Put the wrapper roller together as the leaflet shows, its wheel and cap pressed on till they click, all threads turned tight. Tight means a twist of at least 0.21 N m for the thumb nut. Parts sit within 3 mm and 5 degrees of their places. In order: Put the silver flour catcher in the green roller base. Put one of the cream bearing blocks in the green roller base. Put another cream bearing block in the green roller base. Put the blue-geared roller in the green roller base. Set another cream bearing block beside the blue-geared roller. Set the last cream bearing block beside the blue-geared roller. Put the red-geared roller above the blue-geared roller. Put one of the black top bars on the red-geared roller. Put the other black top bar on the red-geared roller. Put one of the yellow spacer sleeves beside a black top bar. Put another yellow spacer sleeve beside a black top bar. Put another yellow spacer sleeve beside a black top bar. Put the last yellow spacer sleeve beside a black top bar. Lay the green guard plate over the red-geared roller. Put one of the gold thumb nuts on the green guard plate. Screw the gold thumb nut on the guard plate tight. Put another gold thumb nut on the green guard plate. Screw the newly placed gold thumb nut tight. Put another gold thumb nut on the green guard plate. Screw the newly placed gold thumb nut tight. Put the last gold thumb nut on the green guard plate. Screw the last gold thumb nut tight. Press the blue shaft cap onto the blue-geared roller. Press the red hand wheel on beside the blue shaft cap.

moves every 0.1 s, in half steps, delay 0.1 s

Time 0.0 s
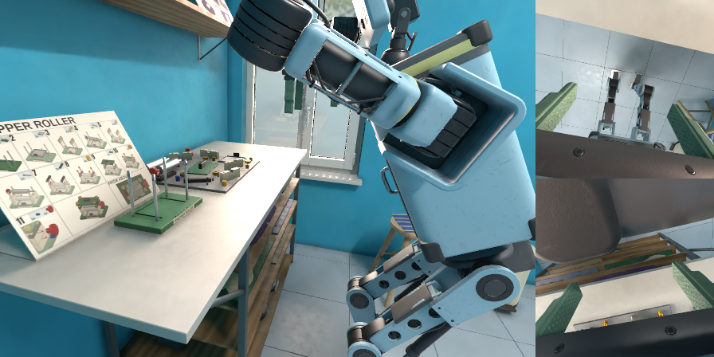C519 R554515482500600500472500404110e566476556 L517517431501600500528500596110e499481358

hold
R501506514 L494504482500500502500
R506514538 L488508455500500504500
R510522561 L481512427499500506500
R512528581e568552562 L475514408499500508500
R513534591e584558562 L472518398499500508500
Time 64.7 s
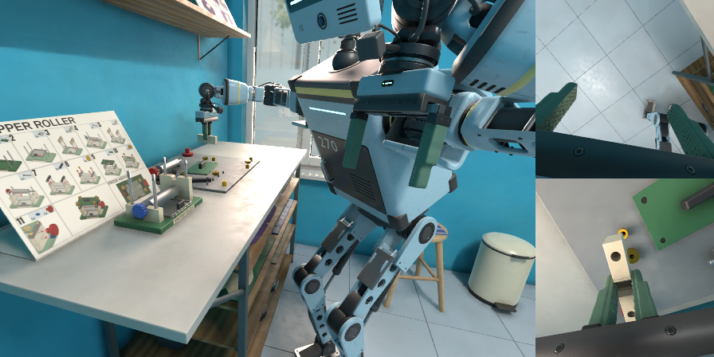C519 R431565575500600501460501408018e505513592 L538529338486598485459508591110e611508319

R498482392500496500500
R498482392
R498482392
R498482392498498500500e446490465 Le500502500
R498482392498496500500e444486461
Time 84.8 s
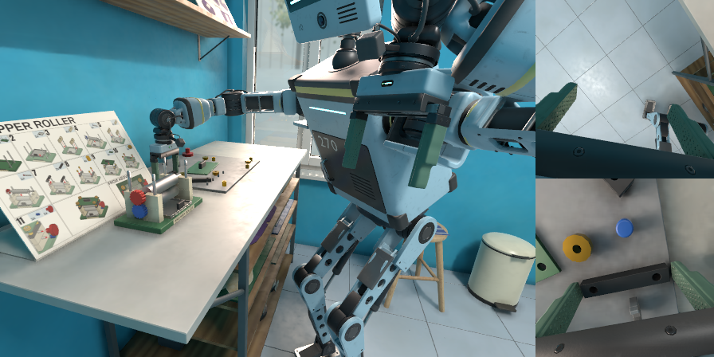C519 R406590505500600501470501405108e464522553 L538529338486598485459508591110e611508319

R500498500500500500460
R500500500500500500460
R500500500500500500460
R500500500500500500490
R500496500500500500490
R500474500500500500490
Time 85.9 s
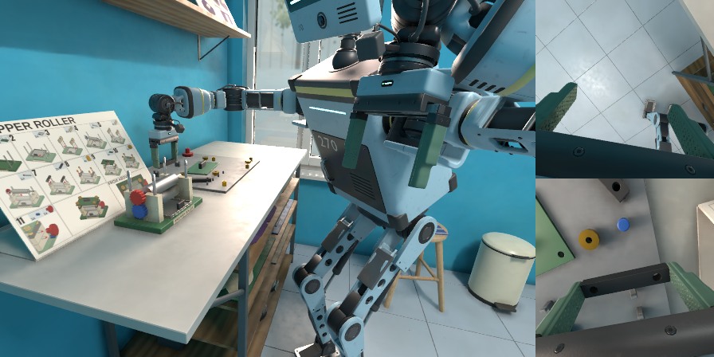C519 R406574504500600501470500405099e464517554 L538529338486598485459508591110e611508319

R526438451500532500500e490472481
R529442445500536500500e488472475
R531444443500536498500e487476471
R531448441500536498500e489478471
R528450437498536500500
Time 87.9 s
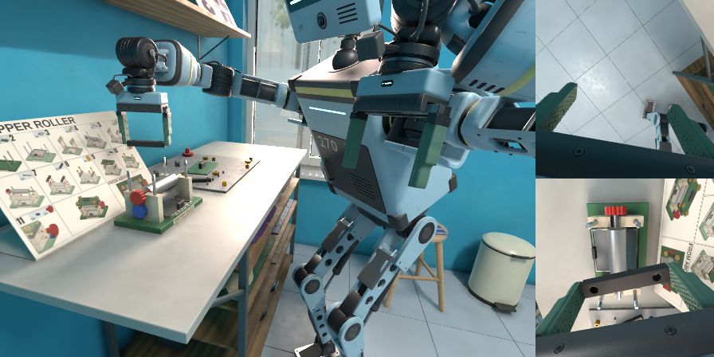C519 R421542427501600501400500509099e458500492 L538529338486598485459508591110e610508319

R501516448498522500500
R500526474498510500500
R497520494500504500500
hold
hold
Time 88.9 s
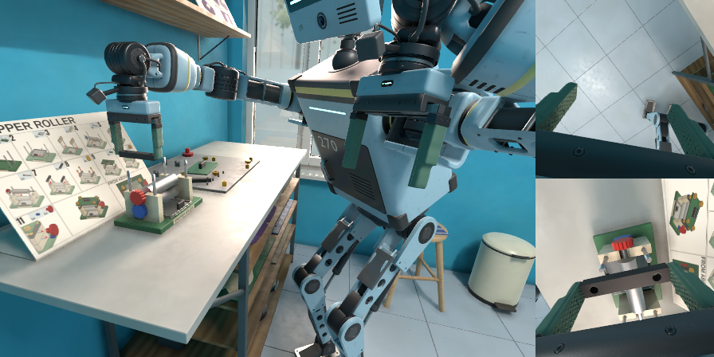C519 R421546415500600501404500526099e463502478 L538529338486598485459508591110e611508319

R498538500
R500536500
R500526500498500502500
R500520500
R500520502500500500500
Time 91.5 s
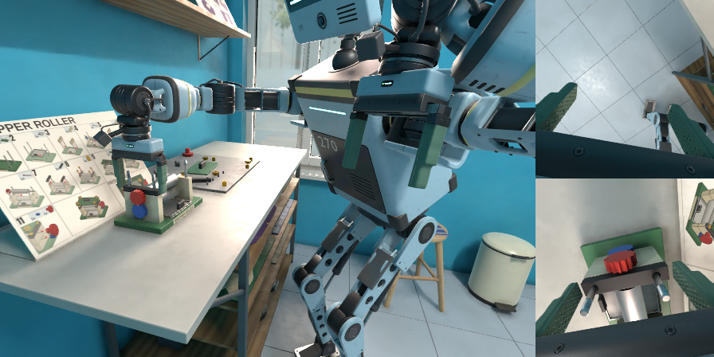C519 R421567415500600501403500526110e461513481 L538529338486598485459508591110e611508319

R503408510500502500484
R505424536500512500500e488452543
R510454565500524500468e474466583
R513480591500532500500e466488606
R516496603500536498471 Le498502502
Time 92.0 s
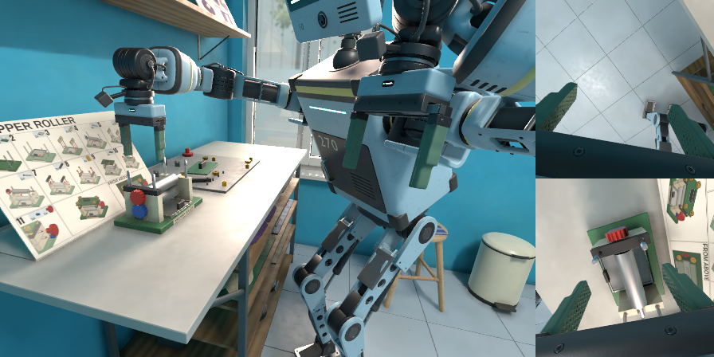C519 R423548423499600501406499535080e459501490 L538529338486598485459508591110e611507319

R518506609502538498500
R518504607500536500478
R518520607500536498500
R516522603500538498500
R516530601502538500500
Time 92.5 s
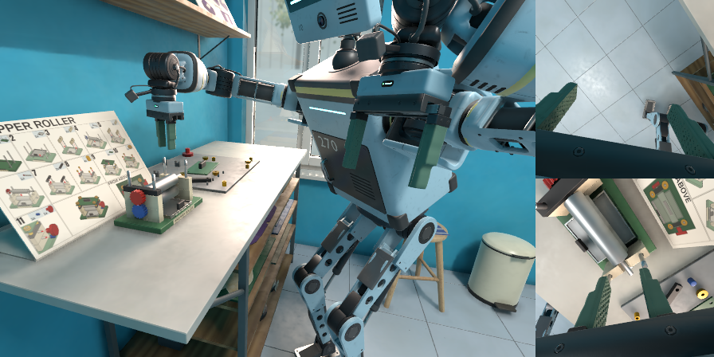C519 R428549451499600500423499564036e455502522 L538529338486598485459508591110e611508319

R515536599502538500500
R515542597500538498500
R515546595500538498500
R515550595500536500500
R513548591500534500500
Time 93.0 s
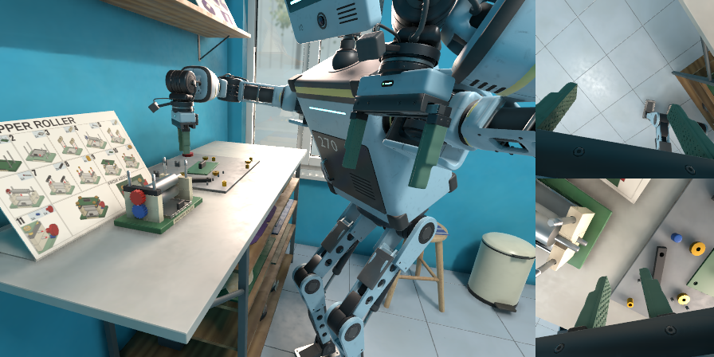C519 R433559478500600501451499587036e461508549 L538529338486598485459508591110e611508319

R512540579500530500500
R510530559502524500500
R505518532
R501506510500504500500
hold
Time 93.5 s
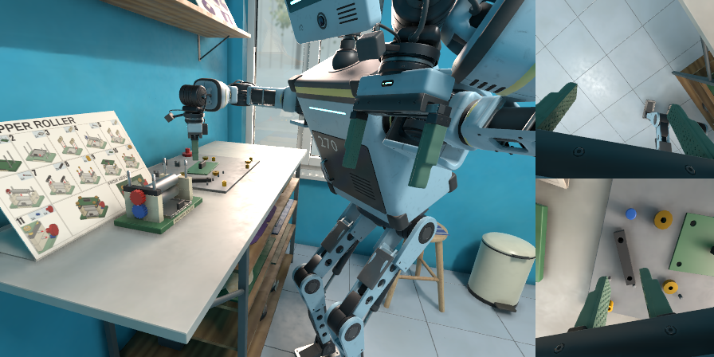C519 R436568496500600501474499596036e470513564 L538529339486598485459508591110e611508319

hold
R489524495502500500500
R479548492e486508479
R473568491502500500500e484514475
R475572492502500502500
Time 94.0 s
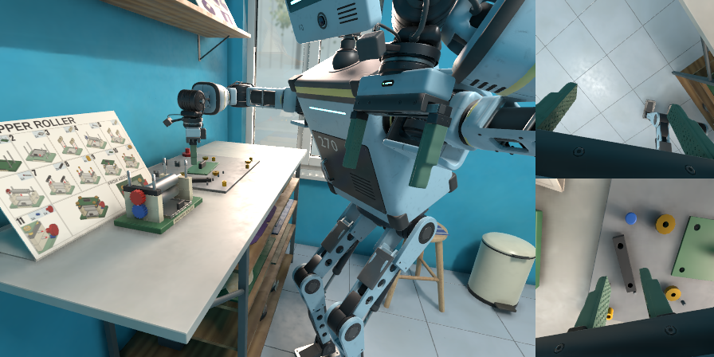C519 R434574496500600502474498597036e469514563 L538529338486598485459508591110e611507319

R485570495
R494556499
R500532500
hold
hold
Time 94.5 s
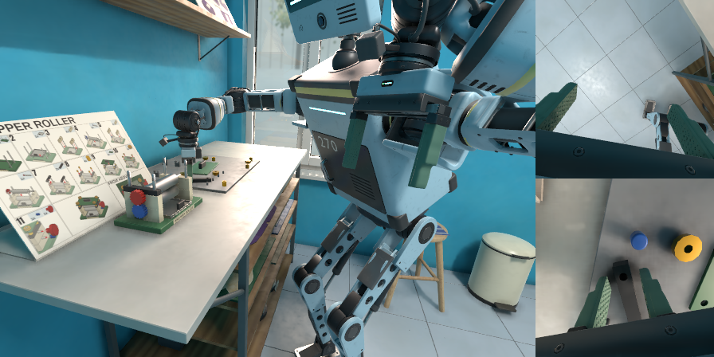C519 R430589495499600503474497597036e467519559 L538529338486598485459508591110e611508319

R500500500
R500500500500500500464
hold
hold
hold
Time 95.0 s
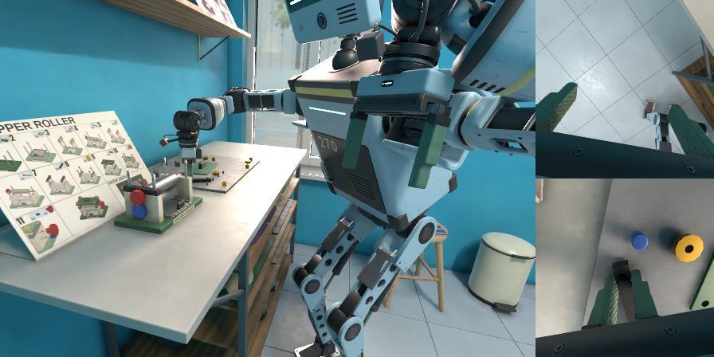C519 R431589495499600503474497597017e467519559 L538529338486598485459508591110e611508319

hold
hold
R500486500
R500462500
R500434496
R499412486
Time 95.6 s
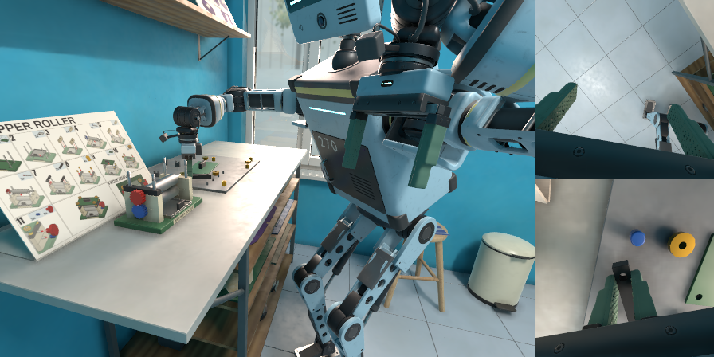C519 R430584495499600503474497597017e467518559 L538529338486598485459508591110e611508319

R495408468502508500500e486466477
R493418442500522498500e473462450
R491428423500532498500
R490436413500534500500
R490442411498532500500
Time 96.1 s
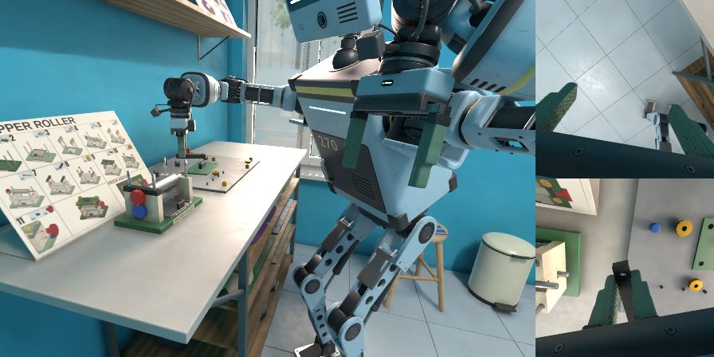C519 R428562481500600503492497600017e462509550 L538529338486598485459508591110e611507319

R490442411498532500500
R490442413498532500500
R490448417498530500500
R492468434498524500500
R494498460500514500500
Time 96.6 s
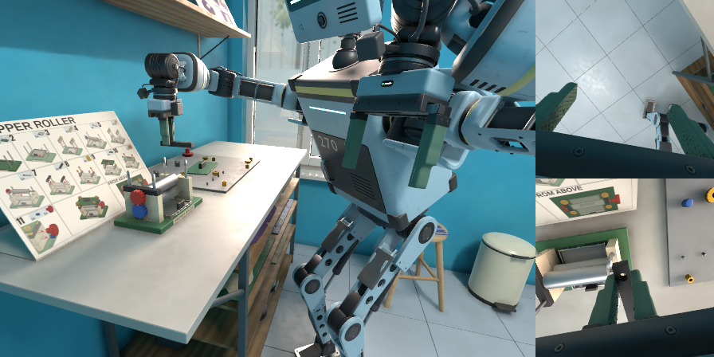C519 R425547457500600501521499598017e456502528 L538529338486598485459508591110e611507319

R496514482500506500500
hold
hold
hold
R502516500500502500500
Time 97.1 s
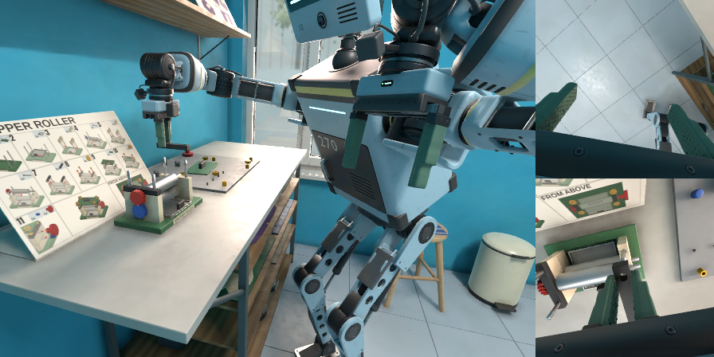C519 R424548454501600501526499597017e455502522 L538529338486598485459508591110e611507319

R502530500
R502532500
R500524500498500500500
R500518500
R500516500
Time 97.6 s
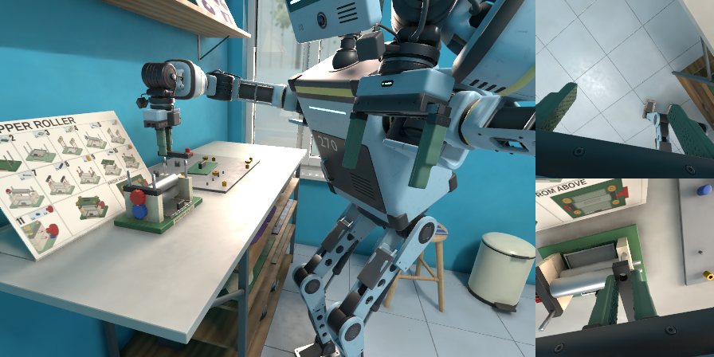C519 R425555453501600501526499596017e455505523 L538529338486598485459508591110e611507319

R500520500
R500524500
R500522500
R500518500
hold
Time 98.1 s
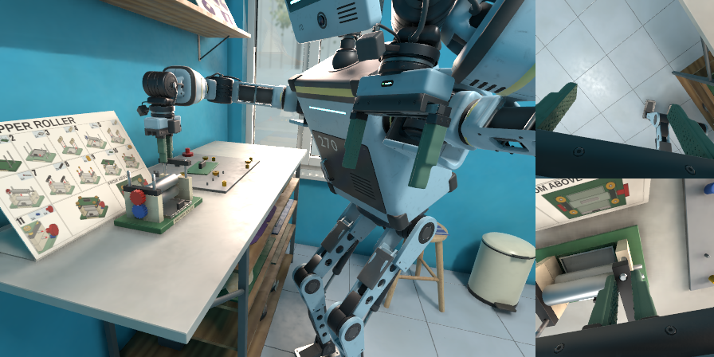C519 R425560453501600501526499596017e455508523 L538529338486598485459508591110e611507319

hold
R500500500
hold
R500502500
R500516500e500502502
R500532500e500504502
R500538500e500512502
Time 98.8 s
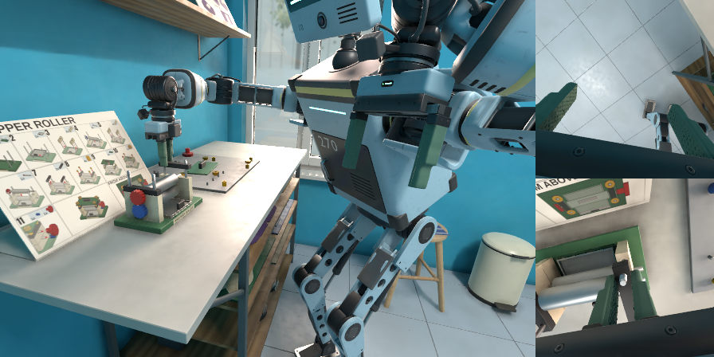C519 R425563453501600501526499596017e454509523 L538529338486598485459508591110e611507319

R500536500
R500522500
R500506500
hold
hold
R500502500500500500512
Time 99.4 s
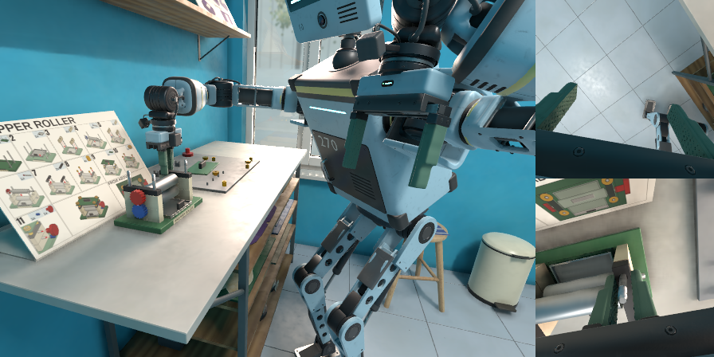C519 R425569453500600501526499596017e454511523 L538529338486598485459508591110e611507319

hold
hold
hold
R500486500
R500462500
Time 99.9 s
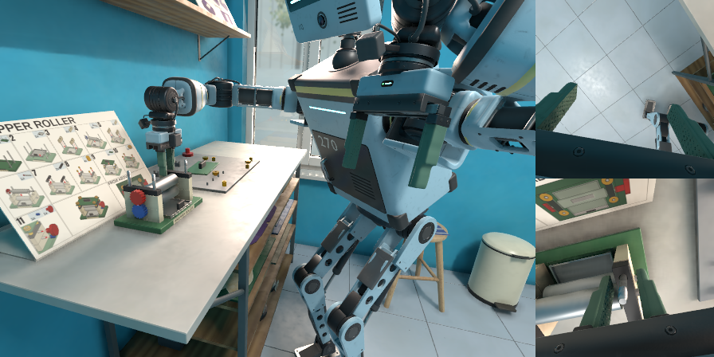C519 R425569453500600501526499596029e454511523 L538529338486598485459508591110e611507319

R500434500
R500412502
R513416511500496500504
R531440529500486500500
R542474542500480500500
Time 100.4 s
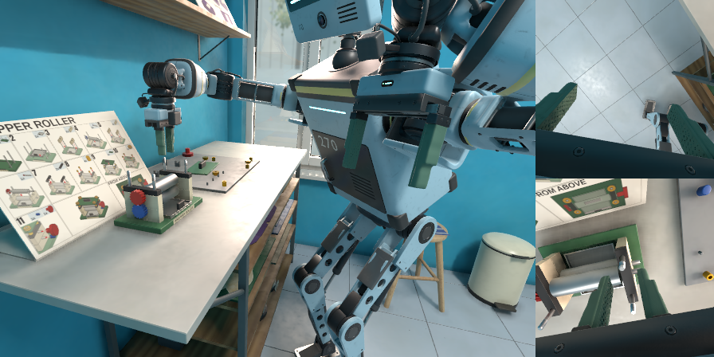C519 R426552454500600500525500597033e455504524 L538529338486598485459508591110e611507319

R547504546500480500500
R546522544502476498500
R544526540502470498500
R544528542500466500500
R549532548500464500500
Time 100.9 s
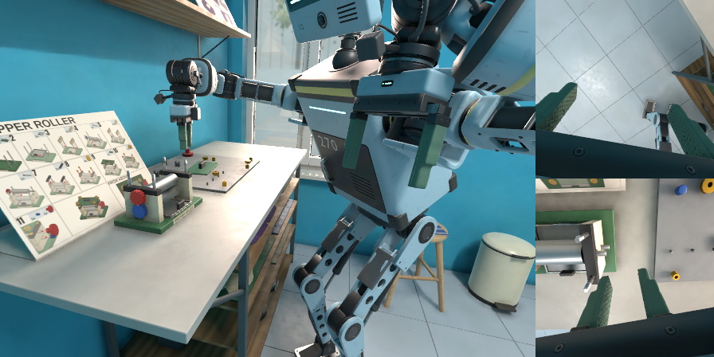C519 R438552466500600501503499600033e458505538 L538529338486598485459508591110e611507319

R553534551500462498500e522510560
R555536553500464498500
R557538555500464500500
R558540557500464500500
R553536553500466500500
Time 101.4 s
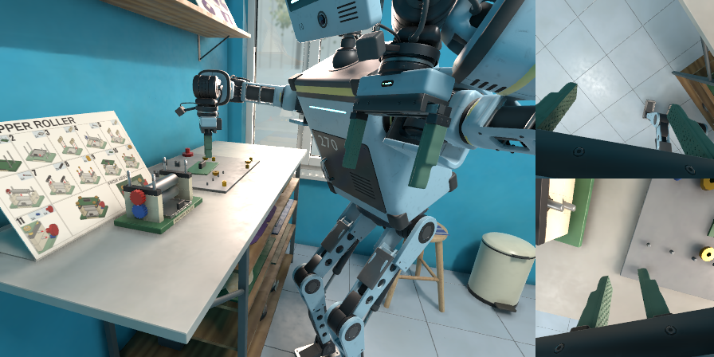C519 R453562479500600500469500595033e464509555 L538529338486598485459508591110e611507319

R547532546502470498500
R533522531502480498500
R515510513500492500500
R502502502500498500500
hold
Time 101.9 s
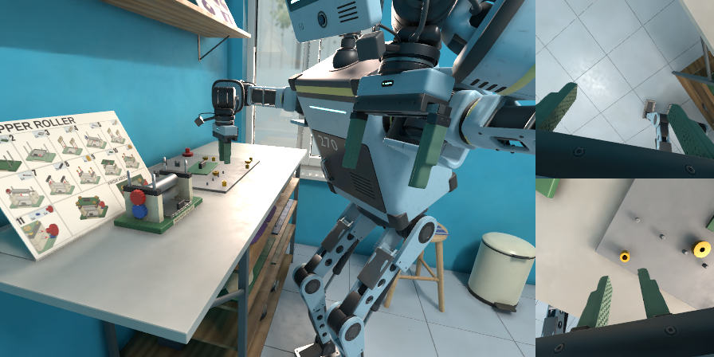C519 R464568489500600501448499586033e471513565 L538529338486598485459508591110e611507319

hold
R498524500
R498550498
R498568498
R496574500e497524494
